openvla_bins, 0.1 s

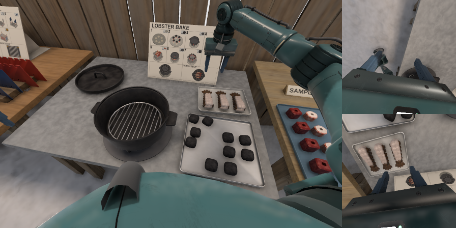R 188 -196 618, 1 61 79, -99 -8 7, 57. L -470 61 369, 0 65 76, 20 -75 63, 88. Base. Camera 526, 0 -66 -75

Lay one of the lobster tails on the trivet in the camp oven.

128 138 138 128 128 128 132 128 128 128 128 128 128 204 128 128 128
